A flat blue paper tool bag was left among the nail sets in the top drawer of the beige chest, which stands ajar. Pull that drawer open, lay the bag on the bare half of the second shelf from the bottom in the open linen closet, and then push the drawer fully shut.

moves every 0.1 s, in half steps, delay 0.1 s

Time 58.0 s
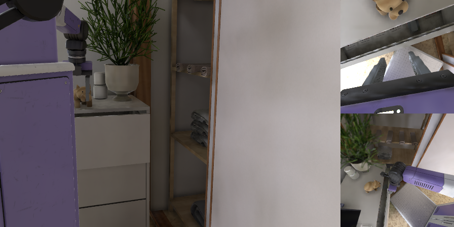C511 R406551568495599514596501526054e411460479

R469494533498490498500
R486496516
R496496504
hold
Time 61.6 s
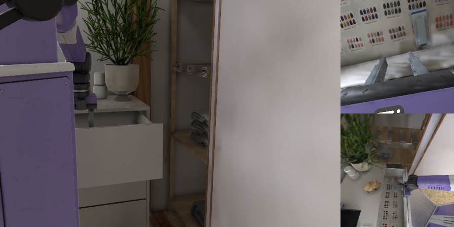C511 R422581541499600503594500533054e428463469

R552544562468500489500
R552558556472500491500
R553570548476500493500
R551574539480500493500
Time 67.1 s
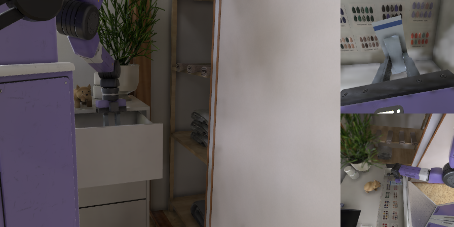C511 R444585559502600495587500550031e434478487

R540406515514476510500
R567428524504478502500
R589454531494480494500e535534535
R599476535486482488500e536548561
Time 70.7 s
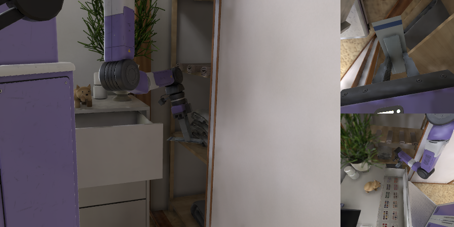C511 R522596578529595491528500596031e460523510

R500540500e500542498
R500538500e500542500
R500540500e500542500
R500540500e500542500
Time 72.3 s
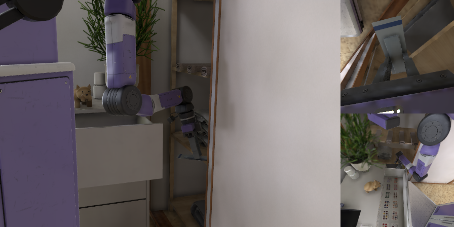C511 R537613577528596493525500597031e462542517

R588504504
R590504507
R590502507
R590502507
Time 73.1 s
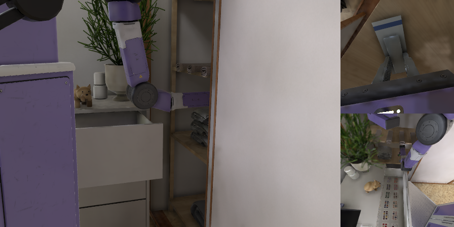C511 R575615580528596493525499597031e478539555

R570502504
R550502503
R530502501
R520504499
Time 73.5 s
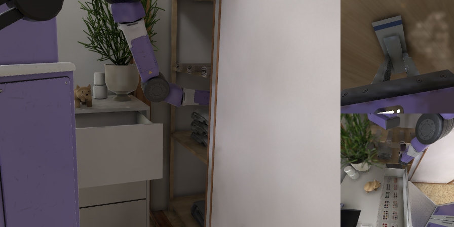C511 R586616581528596493525499597031e486535562

R518506503
R516508500
R514506500
R510502500
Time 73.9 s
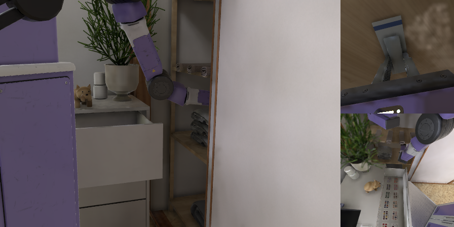C511 R590619581529596493525499597031e491533564

hold
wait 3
R498498500500500500515
hold
hold
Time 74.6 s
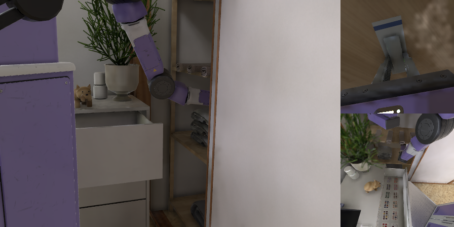C511 R591619581529596493525500597031e492532565

hold
R498496498
R490480496
R478468495
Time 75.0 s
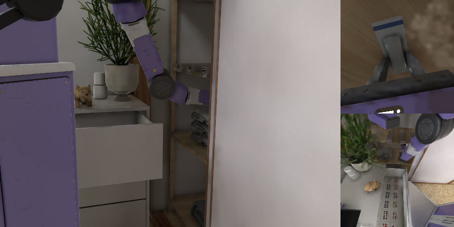C511 R590617581529596493525499597046e490533564

R452474497
R426484496
R408490495
R398494497
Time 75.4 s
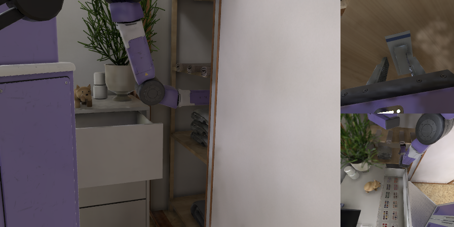C511 R578613580529595493525499597046e481538558

R394494497
R392494495
R392496495
R392496495
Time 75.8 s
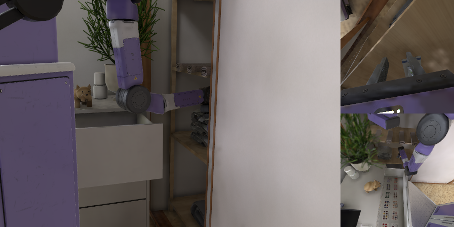C511 R556612579529595493525500597046e468543537

R392494491
R394490483
R403484465502504506500e487484408
R411478449502508510497e484480412
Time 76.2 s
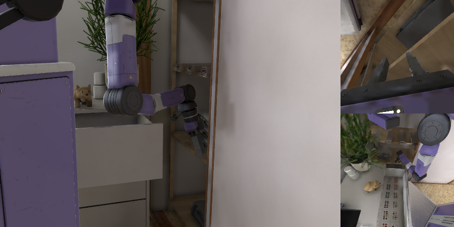C511 R533610576529595493525499597046e462542516

R428470438504516516500
R446466430507522522500
R454464429509526526500
R456464431509528526500
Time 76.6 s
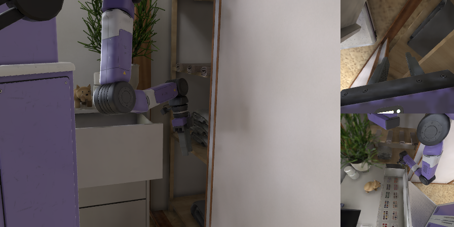C511 R519604563516599495537499593043e458538499

R456466433511526524500
R452468435513526522500
R444472440513528522497
R438476444513528522500
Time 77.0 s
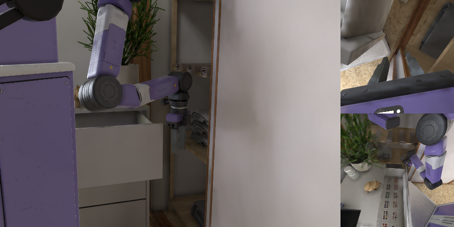C511 R508596549499600503555499584043e449533489

R429482448515526520500e427464468
R421486454515526518500e415458472
R411492461515528518500
R405496465518528517500
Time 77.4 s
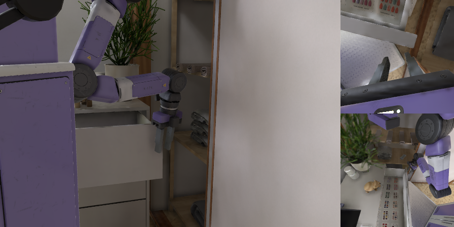C511 R492593538486598515571499570040e433525482

R401498465520528517500
R401498465520528515500
R401500467520526513500e398420507
R401500467520526513500e406420515
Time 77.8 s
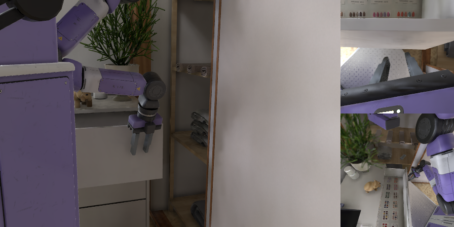C511 R470593530480592533585499553040e411509478

R405498469520526511500e417422518
R411498469518524509500e431428518
R431498476514520506500e454446517
R454498485510512504500e474466511
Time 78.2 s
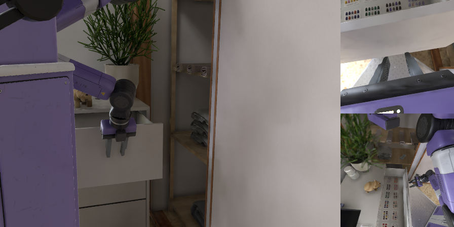C511 R450593524482585549593500536040e392492481

R478498493506506502500
hold
hold
hold
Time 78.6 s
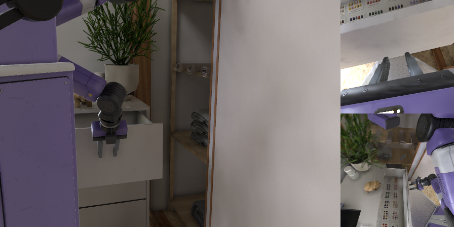C511 R446593522483583553595499532040e388487483

R496500514
R491500530
R487498538
R487498542
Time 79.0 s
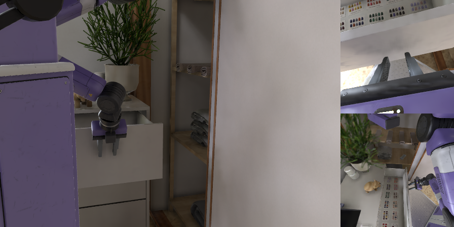C511 R445593526483583552595499532040e387487484

R482498554
R474498577e479504539
R469498591e477506549
R469498593e479506549
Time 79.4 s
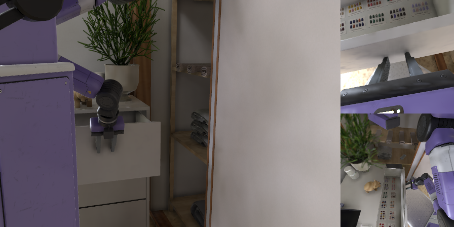C511 R440593540483584551595500533040e382487493

R469498593e481504549
R469496593e481502551
R469496593e483502552
R471496593e485502550
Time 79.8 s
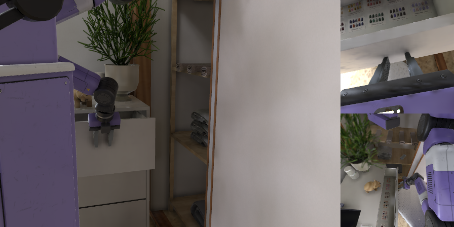C511 R434593557483585551594500533040e378488503

R471496593e487502552
R471496593e486500554
R471496589e489500552
R474496581e491498546
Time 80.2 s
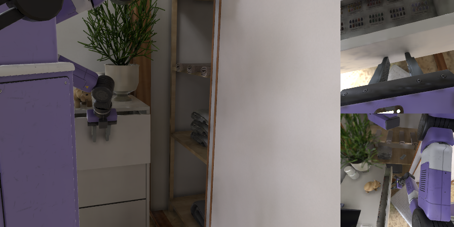C511 R428593575483585551594500533040e374487515

R480496563e493498534
R485494548e497500522
R489494538e498500516
R489496536e500500516
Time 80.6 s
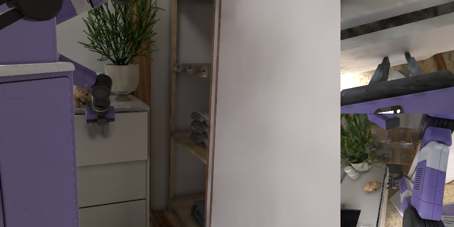C511 R425593584483585551594500533040e373486521

R489496534e500500516
R491496534e500502514
R491496532e500502514
R491496532e500500514
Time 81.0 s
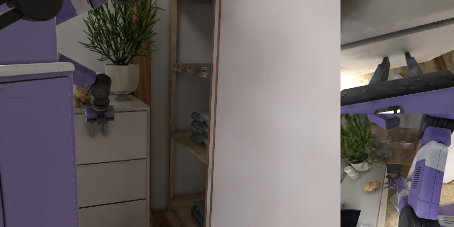C511 R423593588483584551594500533040e373486523

R493496524e500500510
hold
hold
hold
R502488500506502502512
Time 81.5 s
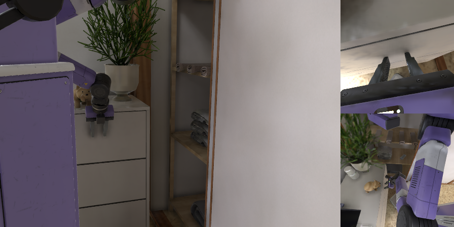C511 R423593589483585550594500533040e372486525

R509480474506502502532
R520476441504500502500e503496450
R526474423502500502521e506494444
R524476435e505494452
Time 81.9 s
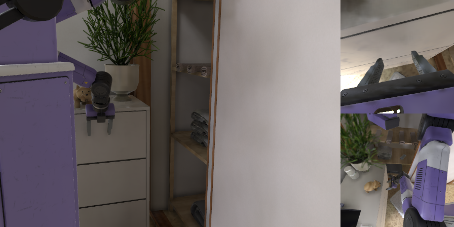C511 R427588579482583552595500532079e373485516

R515484454e505496466
R509492478e502498484
Re500498496
hold
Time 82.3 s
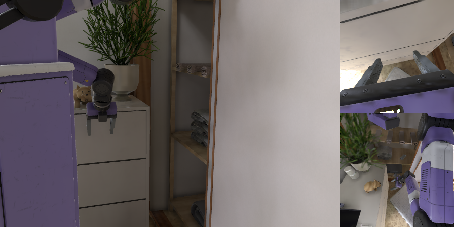C511 R429586573482583552595500532079e374484511

R500500498
hold
hold
hold
hold
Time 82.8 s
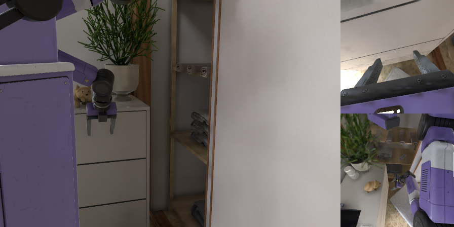C511 R429586572482583552595500532079e374484511

hold
hold
hold
hold
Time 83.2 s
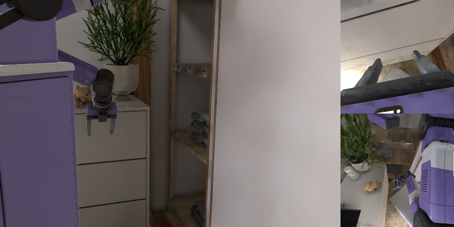C511 R429586572482583552595500532079e374484511

hold
hold
hold
hold
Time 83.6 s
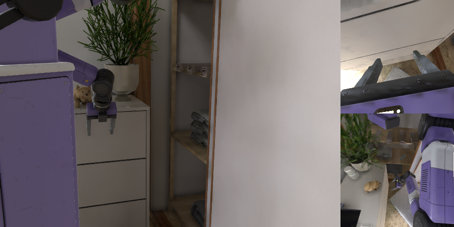C511 R429586572482583552595500532079e374484511

done
